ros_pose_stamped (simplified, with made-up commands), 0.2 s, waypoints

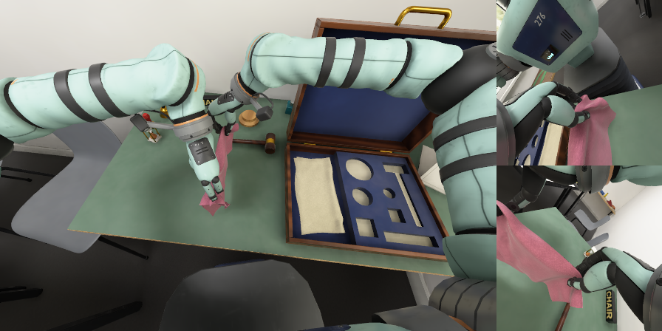R 510 5 163, 0 0 -100, 22 97 0, 0, tips 15 33 105, 18 45 104, 4 43 103. L 359 40 162, 0 0 -100, 92 38 0, 7, tips 16 -36 104, 18 -68 105, 4 -43 103. Base. Head -7 44. Camera 201 -12 488, 52 -9 -85, -12 -99 3
right_pose: {position: {x: 0.5102, y: 0.0050, z: 0.1628}, orientation: {x: 0.112, y: 0.994, z: 0.001, w: 0.002}}
right_gripper: {position: 0.0000}
right_thumb: {thumb_x: 0.0153, thumb_y: 0.0327, thumb_z: 0.1049}
right_index: {index_x: 0.0175, index_y: 0.0452, index_z: 0.1043}
right_middle: {middle_x: 0.0038, middle_y: 0.0428, middle_z: 0.1029}
left_pose: {position: {x: 0.3595, y: 0.0401, z: 0.1617}, orientation: {x: 0.556, y: 0.831, z: 0.001, w: 0.001}}
left_gripper: {position: 0.0068}
left_thumb: {thumb_x: 0.0156, thumb_y: -0.0357, thumb_z: 0.1036}
left_index: {index_x: 0.0176, index_y: -0.0677, index_z: 0.1052}
left_middle: {middle_x: 0.0037, middle_y: -0.0425, middle_z: 0.1027}
base: {forward: 0.0000, left: 0.0000, turn_left: 0.000}
head: {pan: -0.125, tilt: 0.769}

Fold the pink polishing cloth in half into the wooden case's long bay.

right_pose: {position: {x: 0.5104, y: 0.0371, z: 0.1654}, orientation: {x: 0.112, y: 0.994, z: 0.002, w: 0.001}}
right_thumb: {thumb_x: 0.0155, thumb_y: 0.0361, thumb_z: 0.1039}
right_index: {index_x: 0.0174, index_y: 0.0421, index_z: 0.1032}
right_middle: {middle_x: 0.0038, middle_y: 0.0424, middle_z: 0.1027}
left_pose: {position: {x: 0.3584, y: 0.0713, z: 0.1644}, orientation: {x: 0.551, y: 0.834, z: 0.002, w: 0.001}}
left_gripper: {position: 0.0055}
left_thumb: {thumb_x: 0.0155, thumb_y: -0.0358, thumb_z: 0.1041}
left_index: {index_x: 0.0175, index_y: -0.0668, index_z: 0.1059}
left_middle: {middle_x: 0.0034, middle_y: -0.0425, middle_z: 0.1024}
base: {forward: 0.0000, left: -0.0002, turn_left: -0.001}
